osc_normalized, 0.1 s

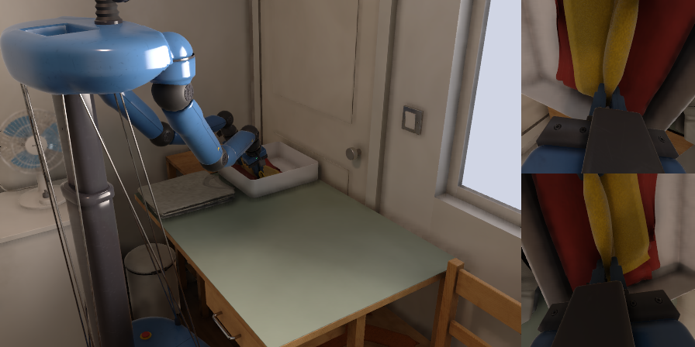R 660 38 65, 38 17 -91, 91 -22 34, 12. L 695 180 66, 33 -8 -94, -91 23 -34, 13. Base. Camera -733 -1392 949, 64 65 -41, 71 -71 -2

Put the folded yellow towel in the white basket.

[0.000, 0.002, -0.003, 0.000, 0.000, 0.000, 0.84, 0.002, 0.001, -0.004, 0.002, 0.004, 0.000, 0.84, 0.000, 0.000, 0.000]
